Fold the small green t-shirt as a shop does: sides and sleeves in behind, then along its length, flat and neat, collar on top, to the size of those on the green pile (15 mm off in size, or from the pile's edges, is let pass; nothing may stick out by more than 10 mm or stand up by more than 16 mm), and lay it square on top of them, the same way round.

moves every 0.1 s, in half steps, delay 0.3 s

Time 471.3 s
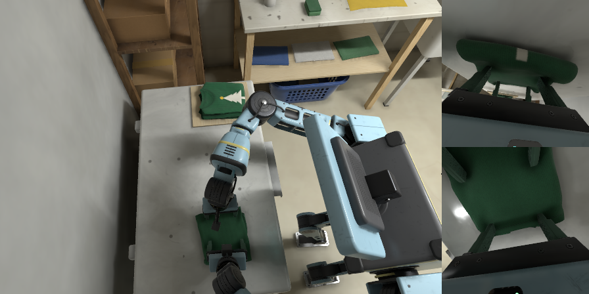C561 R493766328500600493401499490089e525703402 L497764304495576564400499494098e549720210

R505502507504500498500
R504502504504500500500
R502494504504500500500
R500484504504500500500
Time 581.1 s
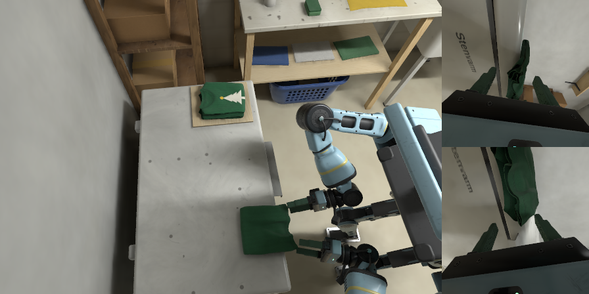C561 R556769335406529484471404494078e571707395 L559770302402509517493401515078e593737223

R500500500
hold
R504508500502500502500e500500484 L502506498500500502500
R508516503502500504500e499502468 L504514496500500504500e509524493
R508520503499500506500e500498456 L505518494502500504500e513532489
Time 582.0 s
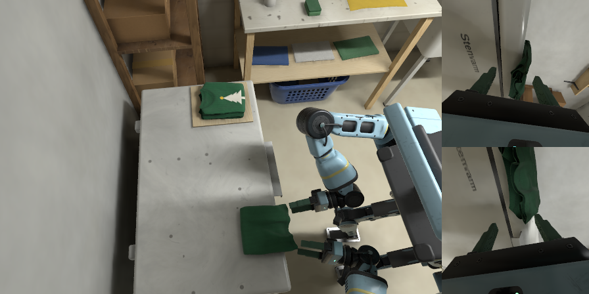C561 R558773336405526484475403494078e571707385 L560773301402507517496401514078e596744221

R494518499499502506500e505504464 L496516502e509520495
R496510500e502502480 L496510500
hold
hold
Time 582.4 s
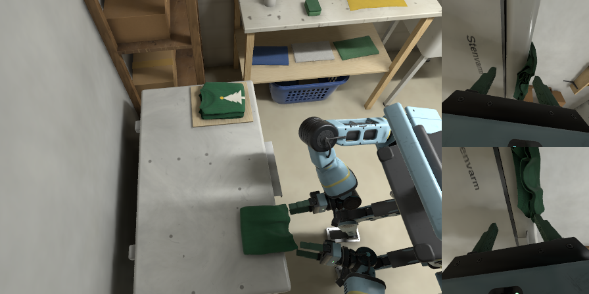C561 R557777336404521484480402495078e572707378 L560776301402505517497401515078e598749220

hold
R496500500 L496500500
R492500499 L494502499
R492500501 L492502497
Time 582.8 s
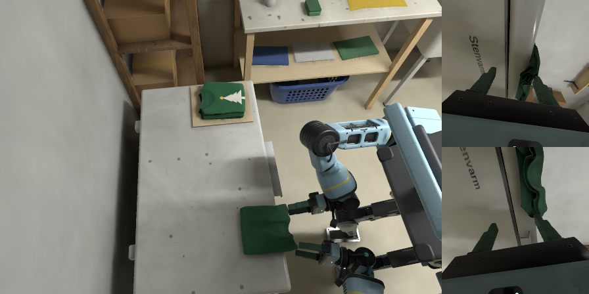C561 R557779336403519485481402495078e572708375 L560777301402505517497401515078e599750220

R492500501 L492502497
R492498499 L490500499
R490498499 L490500499
R490498499 L490500499
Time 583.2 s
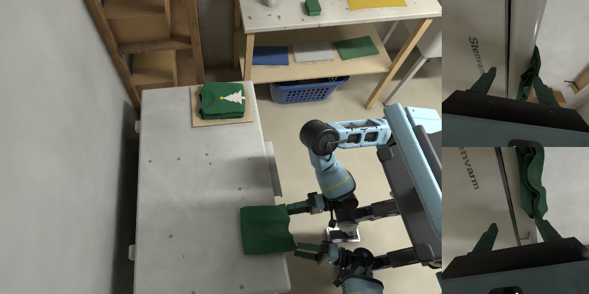C561 R555779336403519485481402495078e572707376 L558778300402505517497401515078e599750220

R492498499e502488498 L490498499
R492498499 L490498499
R492498499 L492498499
R492498499 L492498499
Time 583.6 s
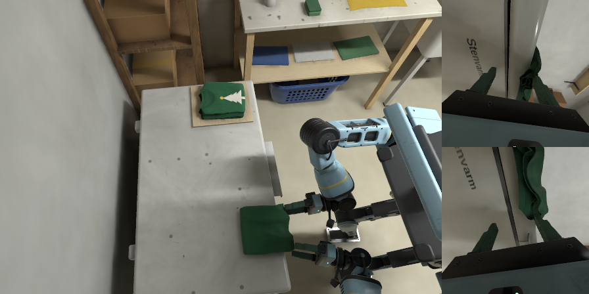C561 R553778336403519485481402495078e572706377 L556778300402505517497401515078e599749219

R494498499 L492498499
R496498500
hold
hold
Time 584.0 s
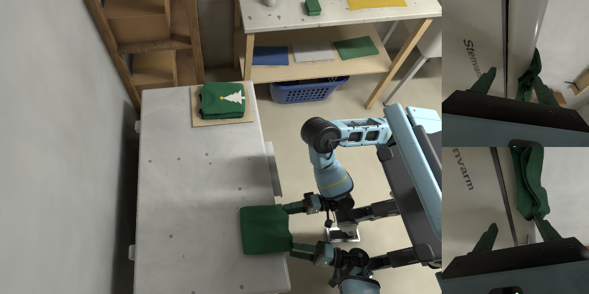C561 R551778336403519485481402495078e573705377 L554777300402505517497401515078e599748219

hold
R508500501500500500496 L506500501500500500496
R516500502500500500493 L512498501500500500492
R518498502 L516498502
R518498502500500500496 L516498502500500500497
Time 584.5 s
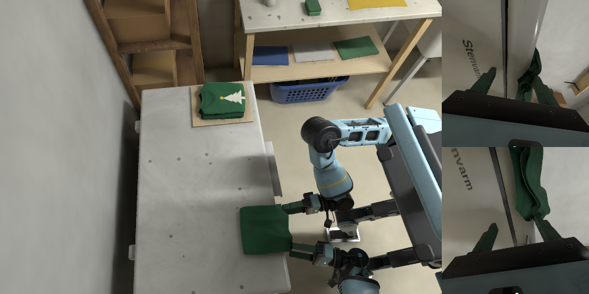C561 R551778336403519485481402495078e573704377 L554777300402505517497401515078e599748219

R514498501 L514498501
R510498501500500500496 L512496501500500500496
R506496501 L510496501
R502492500500500500496 L508494501500500500496e496494504
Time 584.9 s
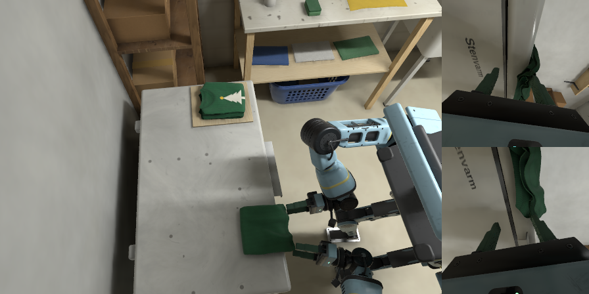C561 R555777336403519485481402495067e573705376 L557777300402505517497401515067e599749219

R498486500 L506488503
R498482502500500500497 L506484505500500500496
R498480502 L504484504
R498480502500500500496 L502482504500500500497
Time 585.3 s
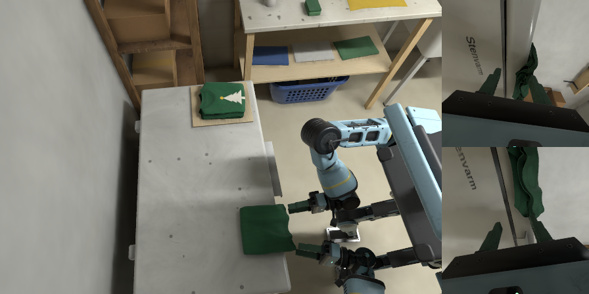C561 R556776336403519485481402495059e573705376 L559775300402505517497401515059e599749219

R498482502 L500482502
R498484500500500500496 L500484500500500500496
R498484500 L500486500
R498486502500500500496 L500486500500500500496
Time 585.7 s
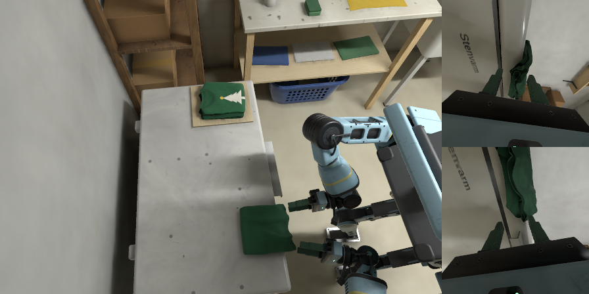C561 R556771337403519485481402495052e574701378 L560771301402506517497401515052e598748220

R496488502 L500486498
R496488500e506482503 L498488498
R498492500
L500498500
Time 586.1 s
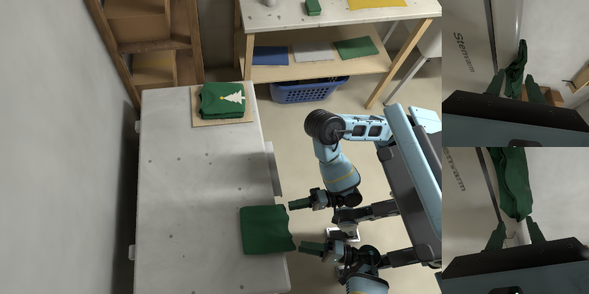C561 R555768337403519485481402495044e575697380 L560768301402506517497401515044e598746219

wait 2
R498498500 L498500500500500500497
R494496501500500500497 L494502499
R490496503 L492502499e498492500
R490496503 L492502499
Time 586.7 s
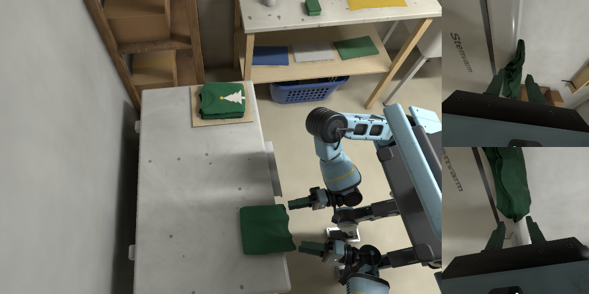C561 R555767337403519485481402495044e575695380 L560767301402506517497401515044e598745219

R492496501 L492504499
R490496501500500500496 L492504497500500500496
R490498501 L492502499
R490500501 L492500499
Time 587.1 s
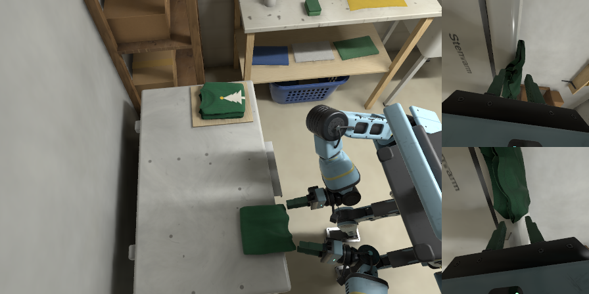C561 R553766337403519485481402495041e576694382 L558767301402506517497401515041e598744219

R488500501 L492500499
R488500499500500500497 L492502499500500500496
R490502499 L492500499
R490502499 L492498499
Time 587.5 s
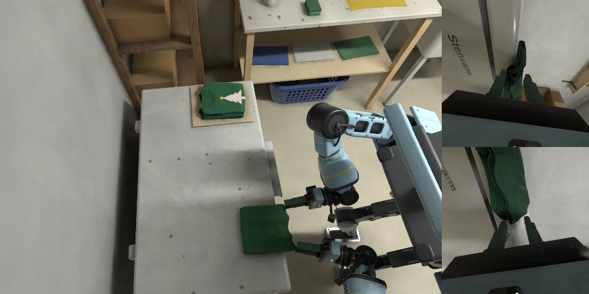C561 R550766338403519485481402495037e576693383 L556768301402506517497401515037e598744218

R490502499 L494496499
R490500499500500500496 L496494498500500500497
R490500499 L496492498
R490500499500500500497 L498492500
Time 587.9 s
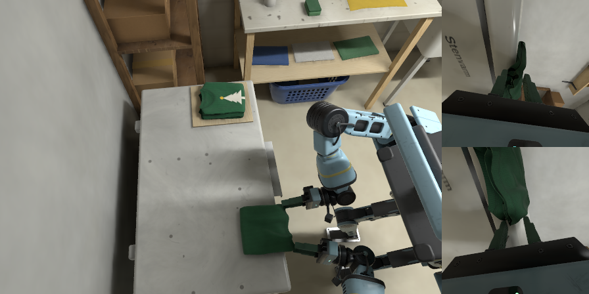C561 R548766337403519485481402495034e576693384 L555768301402506517497401515033e598744218

R494496499 L498492500
R498492500 L498494500
hold
L500500500500500500497
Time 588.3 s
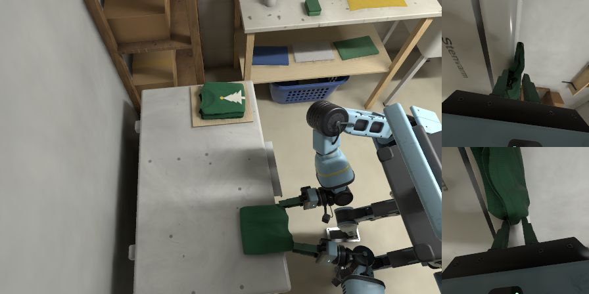C561 R546766337403519485481402495027e576693385 L554766300402506517497401515030e598743218

L500500500500500500497
hold
hold
hold
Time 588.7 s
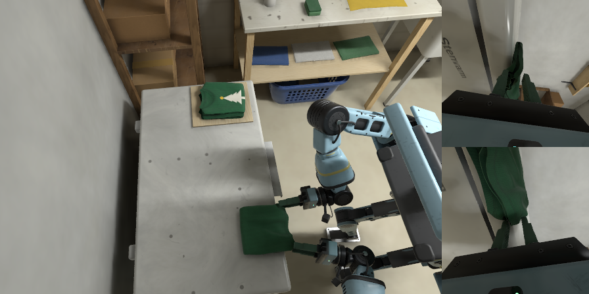C561 R546765337403519485481402495027e576692385 L554765300402506517497401515027e598742217

R502502500500500500492 L500502500500500500493
R502506500500500500490 L500504500500500500483
R502506500500500500490 L500506498
R502506500500500500492 L500504498500500500495
R502506500500500500493 L500502498500500500495
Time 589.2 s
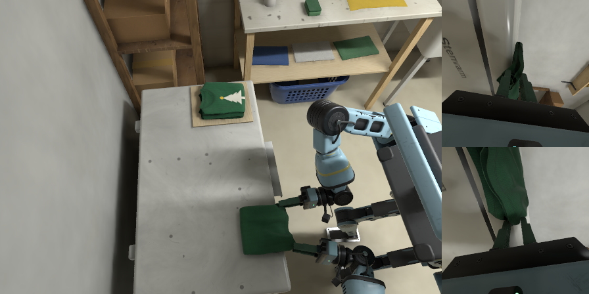C561 R546765337403519485481402495017e576692385 L554766300402505517497401515013e598742217

L500502498
R500502500 L500502500
R500502500 L500502500
hold
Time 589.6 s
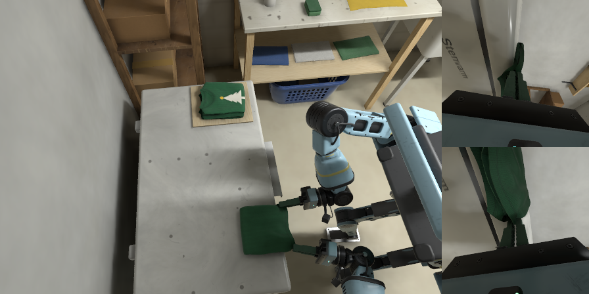C561 R546766337403519485481402495005e576693385 L554767300402506517497401515003e599743217

R500500500500500500490
R502496500 L500494500e496490500
R504490500 L500488500
R504484500 L500484500
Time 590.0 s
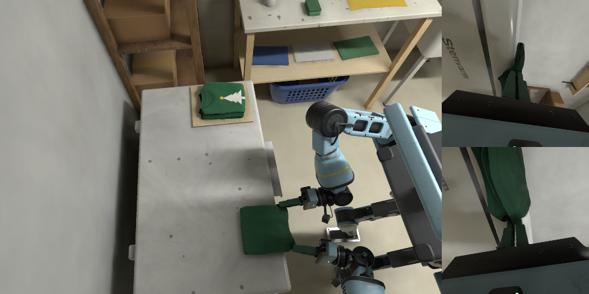C561 R546767337403519485481402495004e576693384 L554767300402506517497401515003e599743217

R504482500e508480503 L500484500
R502484500 L500484500
R502486500 L500486500
L500492500
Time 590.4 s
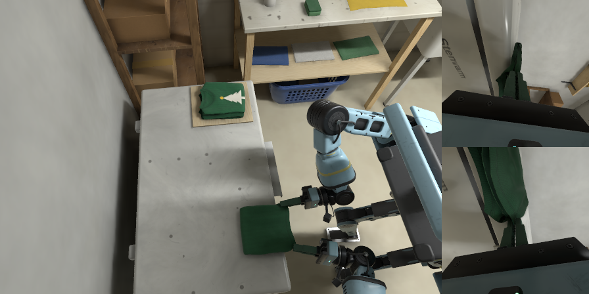C561 R547764337403519485481402495004e576692385 L554764300402506517497401515003e598741217

hold
hold
hold
hold
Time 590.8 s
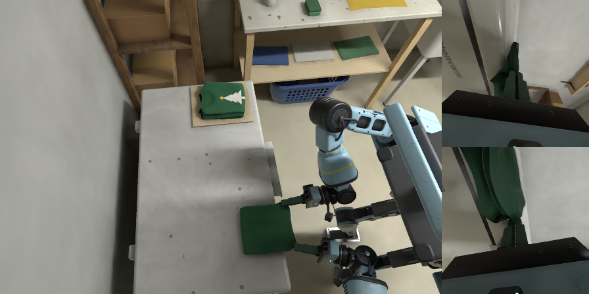C561 R547762337403519485481402495004e578689386 L554762300402506517497401515003e598740217

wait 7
R498490500500500498500 L498492500500500496500
R498482500501500494500 L496482500501500492500
R498478500501500492500e506482537 L496476500501502490500
R496476500501500492500e503494549 L494474499501502490500
R492474499501498492500e505496555 L492472499501500486500
R490470499501498490500e507498557 L490468499500500484500
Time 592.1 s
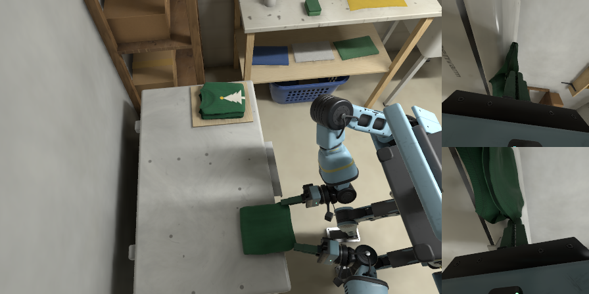C561 R547760337404521485479402494004e579687388 L553760300402509517494401514003e598738216

R490466499499500488500e509498557 L488466499500500484500
R488466499499500488500e509500555 L486466499502500482500
R486466499501500486500e509504555 L484466496502500480500
R484466498502500482500e511504551 L482466498502500480500
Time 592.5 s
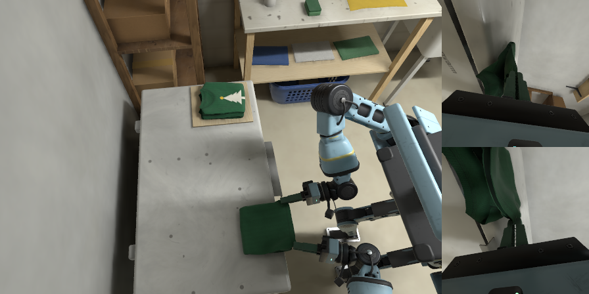C561 R546754337405528484473404493004e580685399 L552754299403518517484402514003e599731214

R480464498502500480500e512504547 L478466498502500478500
R476462498502500478500e512504543 L474464498502500476500
R472462497502500476500e509508535 L472464497501500474500
R470462497502500476500e503512526 L472466497501500474500
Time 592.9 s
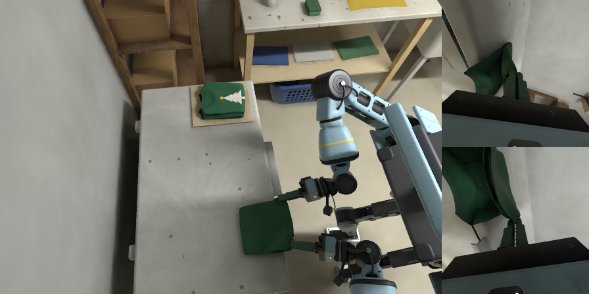C561 R543746337409539485462408493004e582686411 L548746299407532518470405512003e600722213

R466466497500498476500e500514520 L468468497502500474500
R466470497500498478500e495518510 L466472495502500474500
R464472497502500480500e488524501 L462472494502500478500
R460476496502500482500e486522495 L460474496502500480500
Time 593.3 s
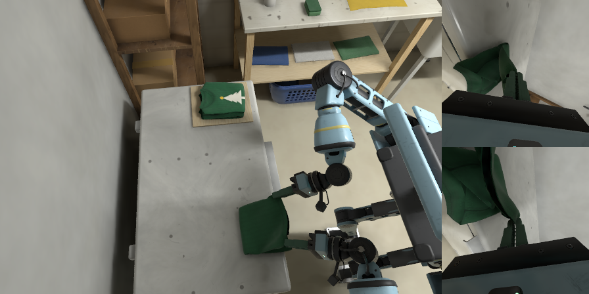C561 R537737336417554486446416491004e584687419 L542738298415549518452413511003e601712213

R458478494501500486500e489510485 L456476496502500482500
R458480494501500486500 L454480496502500484500
R458484496501500486500 L452484495502500484500
R456490496501500488500 L452488495501500486500
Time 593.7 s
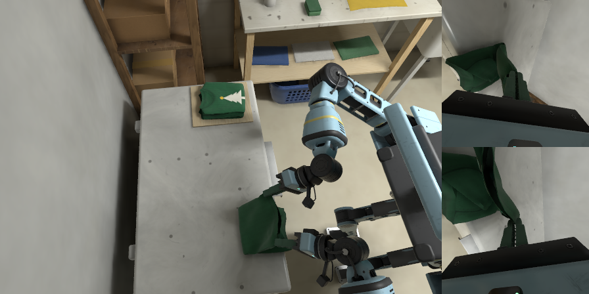C561 R528731336427567487434426490004e582692419 L534732297425563519438422509003e601707215

R458496496501500490500 L456496496501500488500
R462498496501500490500 L458500494501500488500
R466500497501500490500 L462502494501500488500
R468502497501500492500 L466502497501500490500
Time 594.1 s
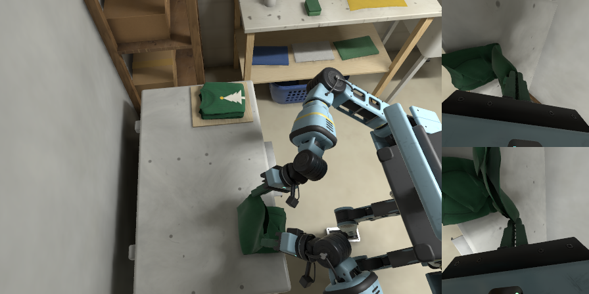C561 R519728335434574488426433489004e580692415 L524728297433571520429431508003e598705220

R470504497501500494500 L468502497501500492500
R474504498499500494500 L470502497501500494500e488496523
R476502498501500494500 L474504498501498494500e492492519
R482502498501500494500 L480502498501498494500e492496517
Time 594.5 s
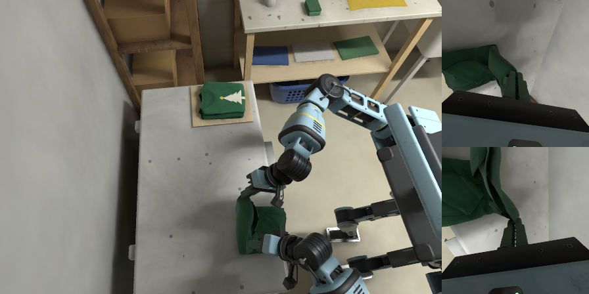C561 R511728334440579488422439489004e577694409 L515728296440577521422437508003e594705225

R490502499
L498502500
hold
hold
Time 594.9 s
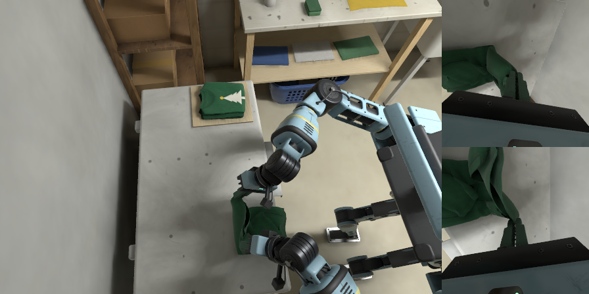C561 R506728333444582488419443488004e576695405 L509728295444580521419442507003e592705230

hold
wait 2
R506498501500500502500 L506500501500500502500
R514498501500500504500 L512500501500500504500
R518500502499500506500 L516498502499502506500
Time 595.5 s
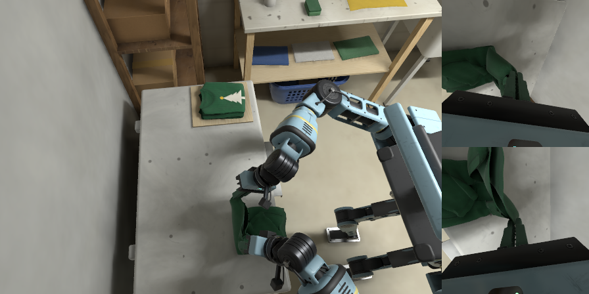C561 R505728333444582488419443489004e576695405 L509729295444580521419442507003e592705230

R518502502499500506500 L520500502499500506500
R520502502499500506500 L522502502499500508500
R524502504499500506500 L522502502499500508500
R526502502499500508500 L522502500499500508500
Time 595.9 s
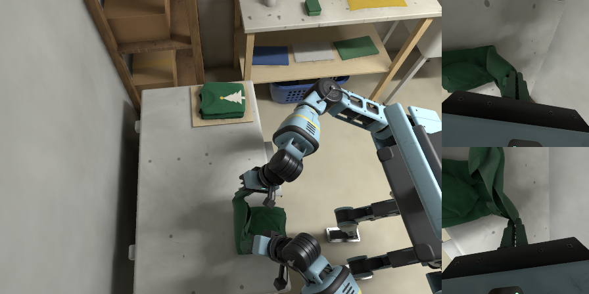C561 R508728333441580488421440489004e577695408 L511729295442579521421439508003e593705228

R526502502499500510500 L524504502499500510500
R526504502499500510500e510488517 L526508502499500512500
R526508501499500512500e509492515 L528510503499500512500
R526514502499500512500 L526514502499500512500
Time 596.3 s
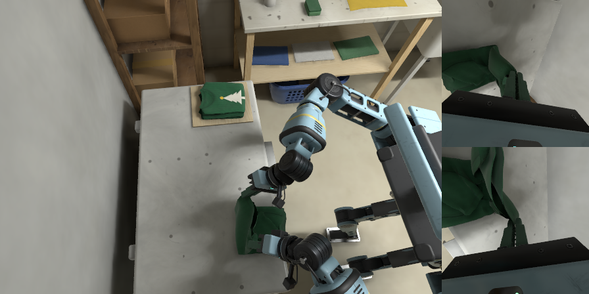C561 R513729334437576487424436489004e578694412 L516729296437575521425435508003e595705224

R526520502499500514500 L526520502499502514500
R526524502499500514500 L526524502498500516500e512510479
R528526503499502514500 L526524502498500516500
R528524501499502514500 L526524502499500514500
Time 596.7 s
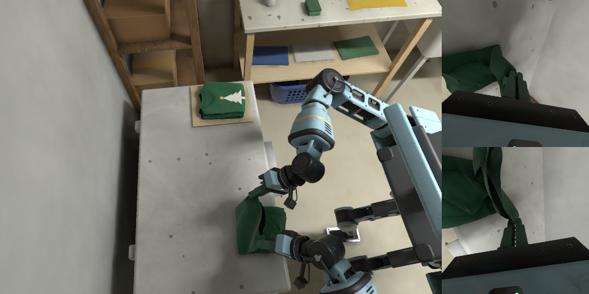C561 R519731334429569486432428490004e580694417 L523732296429568520432427509003e598708218

R528524501500500516500 L526526501499500514500
R528528503500500516500 L526526501498500516500
R526528502499500514500 L524526502498500516500
R524526502499500514500 L524528502499500514500
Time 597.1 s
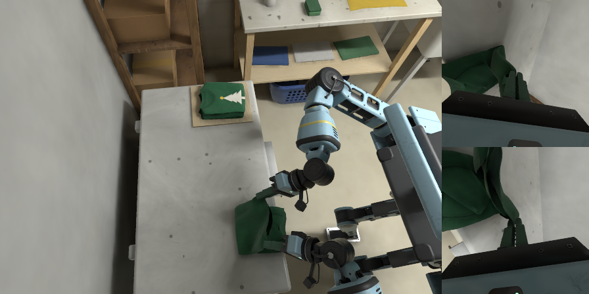C561 R525736335423562486439421491004e580695419 L528737297422560519440420509003e600710215

R524528502499500514500 L522528500499500514500
R522530500499500514500 L520528500499500514500
R520530500499500514500 L520530502499500514500
R518528502499500512500e491514489 L518528502501500514500e498524500
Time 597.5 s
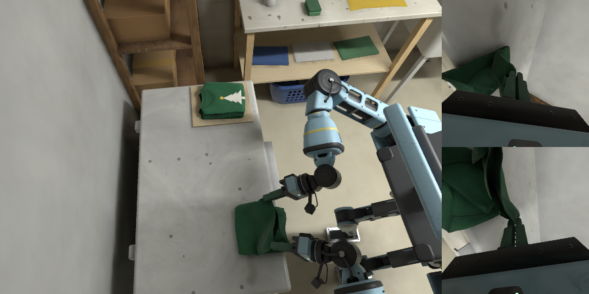C561 R531742335415551486449414491004e578700419 L534743297415550518451413511003e601717212

R518530502499500512500e491514487 L516528502501500514500
R518530502499500512500 L516526502499500512500
R516528500499500510500 L516528502499500512500
R514526501499500508500 L514526501499500510500
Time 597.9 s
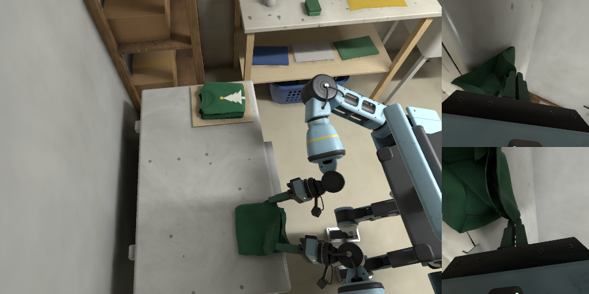C561 R535748335411544485457410492004e577703418 L538749297411541518460409511003e601721212

R514524501501500508500 L514524501499500508500
R514522501501500508500 L512522501499500508500
R512520501499500506500 L512520501499500508500
R510518499499500506500e493510487 L510518501499500506500
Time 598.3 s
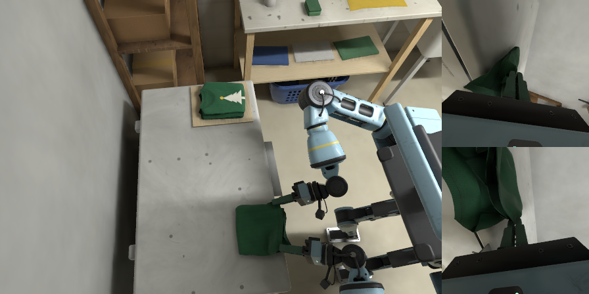C561 R539755336408537485464407493004e575707415 L541755297407533518468406512003e601727212

R510516501499500506500e496496480 L510516501499500506500
R510514499500500504500e499482472 L508514499499500506500
R506512501500502504500e499476472 L506512501500500504500e500512500
Re500482482 L502504500e500496502
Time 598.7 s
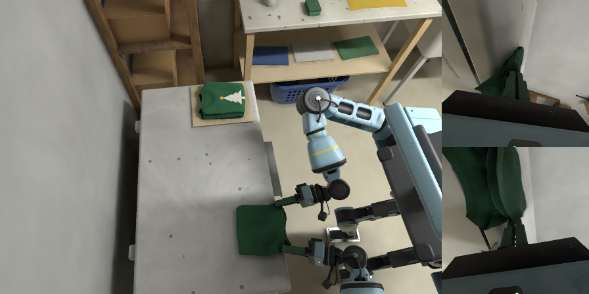C561 R542759336407532485469405493004e573711413 L544759298406528518474404513003e601732212

R500500500
hold
R500500500
L500500498
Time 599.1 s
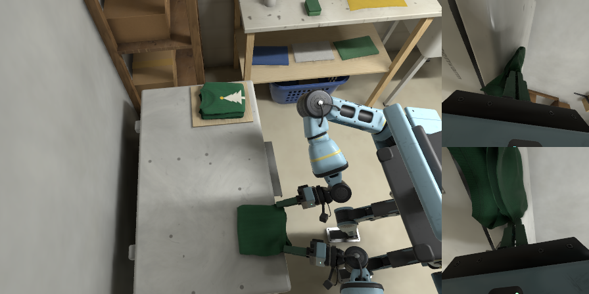C561 R543761336406529485472404494004e573706408 L545761298405525518477404513003e601734212

hold
hold
hold
hold
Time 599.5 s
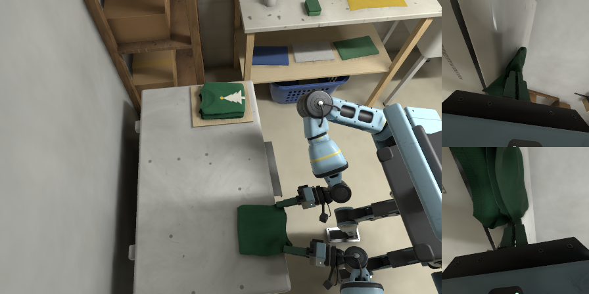C561 R543762336406530485471404494004e573707407 L545762298405525517477404513003e601734212

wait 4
R502500500 L502500502
R502502500 L506502503
R504502502500500498500 L508502503500500498500
R504502502500500496500 L510502503500500496500
R504502502 L512500505
R504502500500500498500 L510502505500500498500
R504502500 L508502503500500498500
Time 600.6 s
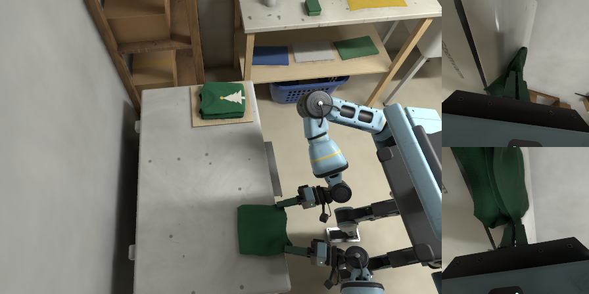C561 R544762336406530485470405494004e573707408 L546762298405526517476404513003e601735213

R504500500500500498500 L506502501500500498500
L504500500
hold
R500500500
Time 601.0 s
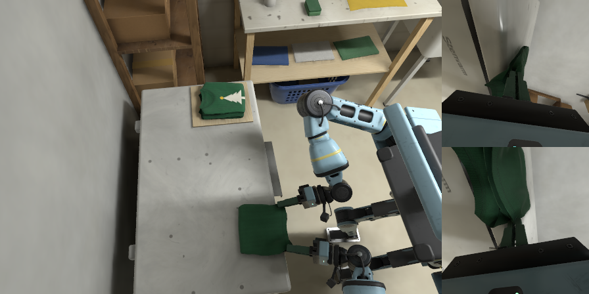C561 R544762336406532485469405493004e573707408 L548763299406528517474404513003e600735213

hold
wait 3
R498496500500500500510 L498496502500500500511
R496492500500500500522 L496492502500500500523
R494490499 L496490502
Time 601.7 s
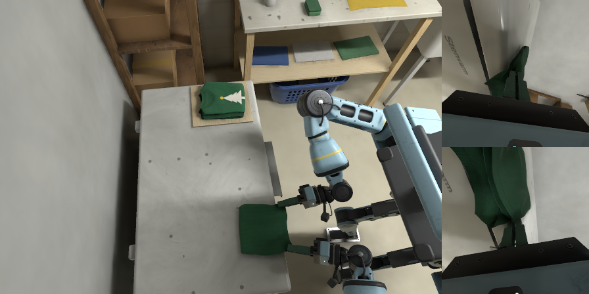C561 R545762336407533485468406493004e573707408 L549763299406528517474404513003e600735213

R496490500500500500508 L498492502500500500510
R498494500 L500494502
R500496500500500500504 L502496502500500500504
R504498500 L504498500
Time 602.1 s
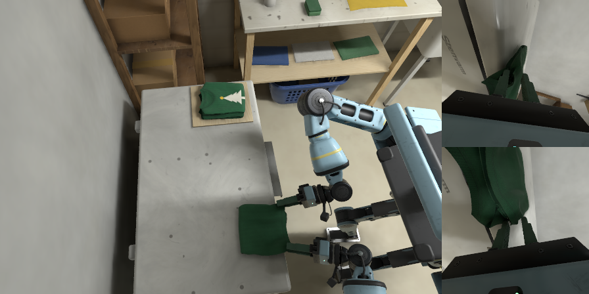C561 R544761336407533485468406493032e573706409 L548761299406528517474404513032e600734213

R510500501 L508498501
R512500501 L512500501
R514500503500500500504 L516500502500500500504
R518500504 L518500500
